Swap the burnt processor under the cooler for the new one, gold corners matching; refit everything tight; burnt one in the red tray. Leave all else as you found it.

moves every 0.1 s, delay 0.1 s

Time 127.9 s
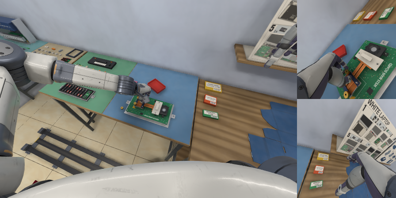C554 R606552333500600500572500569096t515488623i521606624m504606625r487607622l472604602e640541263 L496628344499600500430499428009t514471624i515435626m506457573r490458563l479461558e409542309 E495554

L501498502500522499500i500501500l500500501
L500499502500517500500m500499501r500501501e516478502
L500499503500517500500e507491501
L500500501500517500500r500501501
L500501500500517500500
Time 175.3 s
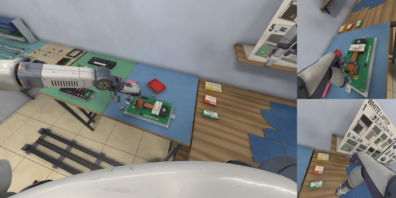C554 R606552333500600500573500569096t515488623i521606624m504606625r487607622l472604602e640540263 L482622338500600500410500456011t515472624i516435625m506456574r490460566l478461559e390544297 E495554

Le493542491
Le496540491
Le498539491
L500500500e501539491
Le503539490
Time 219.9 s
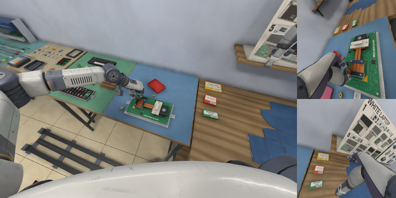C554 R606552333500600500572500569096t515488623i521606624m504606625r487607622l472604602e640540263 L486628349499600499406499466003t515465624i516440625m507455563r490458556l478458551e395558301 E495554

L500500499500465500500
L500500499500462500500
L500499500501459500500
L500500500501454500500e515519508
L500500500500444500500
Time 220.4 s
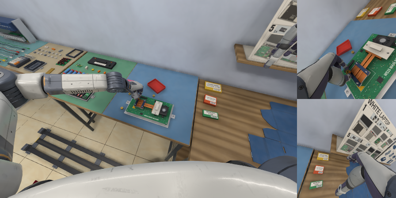C554 R606552333500600500572500569096t515488623i521606624m504606625r487607622l472604602e640540263 L486628348500600500443499418002t515465624i516440625m507455563r490458556l478458551e396559301 E495554

L500500500500437500500e539520520
L500500500500434501500
L500500501500434501500e555521520
L500500500500434501500e557511519
L500500500500434501500e555490519
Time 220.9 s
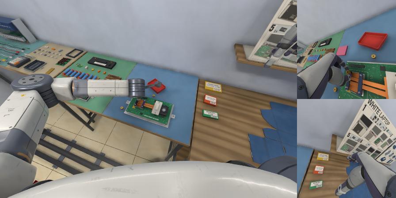C554 R606552333500600500573500569096t515488623i521606624m504606625r487607622l472604602e640540263 L486628349501600500541500409003t516466624i516441625m507455563r490458556l478458551e414570310 E495554

L500500500499434501500e553473518
L500499500500447501500t501495499i501505499e541471513
L500499500500471501500t501500500i500499500
Lt501502500i500498500
Lt501503500i500497500
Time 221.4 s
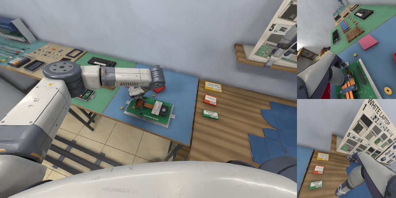C554 R605552333500600500573500569096t515488623i521606624m504606625r487607622l472604602e639540263 L486628348499600501597501476004t515467624i516440625m507455563r490458556l478458551e435562316 E495554

Lt500502500
hold
Li499499500m500500502r500501501l500501501
Lt500501500i499499500m500501505r500501504
Li499499500m500502505l501502505
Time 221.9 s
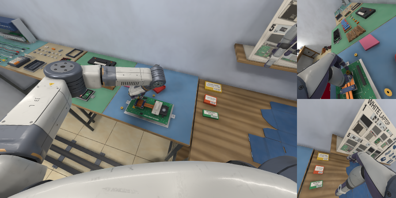C554 R606552333500600500572500569096t515488623i521606624m504606625r487607622l472604602e640540263 L486628348499600500597501477008t515470624i516437625m507455563r490458557l478459551e435562317 E495554

Lm500503505r500501507l501501504
Lt500501500i500499500m500502504
L500500500500503500500m500501503r500500504l500500502
L500500500500524500500m500500502e488488500
L500500501500548500500m500499502l500500502
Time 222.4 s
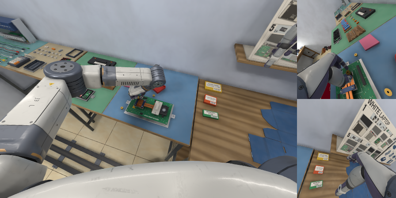C554 R606552333500600500572500569096t515488623i521606624m504606625r487607622l472604602e640540263 L486628348499600500597501476009t515471624i516435625m507458571r491460565l479460556e435562317 E495554

L500500500500563500500l500500502e462473495
L499500499499565500500r500500501
L500499499499565500500m500499501l500500501e450477487
L500499499500566500500m499499501l500500501
L500500500500565499500m499499501e452480479
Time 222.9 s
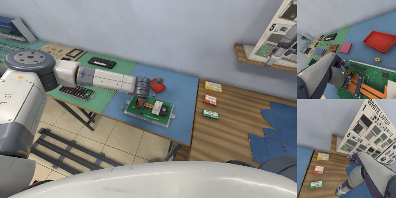C554 R606551333500600500572500569096t515488623i521606624m504606625r487607622l472604602e640540263 L486628349499600500536500407009t515471624i516435625m507457573r490459566l478461559e418551313 E495554

L500500500500564499500
L500499500500557499500m500500501e474476484
L500500500500549499500
L500500500499543499500
L500499501499534499500
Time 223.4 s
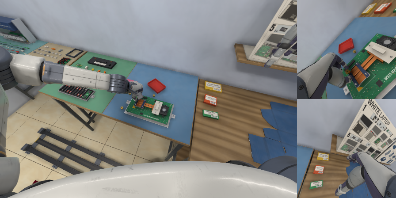C554 R606551333500600500573500569096t515488623i521606624m504606625r487607622l472604602e640540263 L486628348499600500440499420010t516471624i516435625m506457574r490459566l478461559e402540305 E495554

L500499503500524499500t499501501e520469504
L500499503501517500500e510490503
L500500502501516500500
L500501501500517500500
L499501500499517500500e478540495
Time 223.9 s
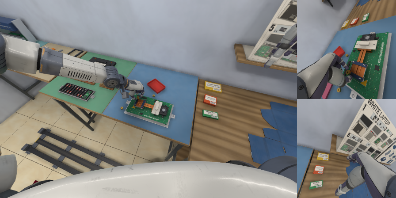C554 R605552333500600500572500569096t515488623i521606624m504606625r487607622l472604602e640540263 L486628348499600501412500452010t515472625i516435625m506457574r490459566l478461559e406531306 E495554

L499500500500517500500e480542494
L500500500500521500500e487545496
L501500500500532500500e496555498
L500501500500542500500e507559501
L499501500500551500500
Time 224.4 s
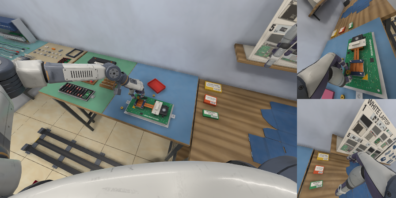C554 R606551333500600500572500569096t515488623i521606624m504606625r487607622l472604602e640540263 L486628349499600500401499487010t515471625i516435625m506457574r490459566l478461559e399553304 E495554

L499501500500558500500
L501500500500564500500
L502500500500566501500e562503524
L502499500500567501500e565492522
L500498500500567501500e563486518
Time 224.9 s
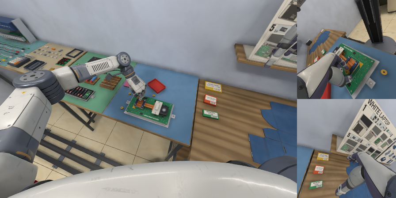C554 R606551333500600500573500569096t515488623i521606624m504606625r487607622l472604602e640540263 L486628348501600500426500567010t515471625i516435625m506457574r490459566l478461559e418566312 E495554

L500499500500566501500
L500499501501566502500e548487507
L500499501501566502500
L497499502501566502500i500501500
L493499503501553502500t500493500i501506500
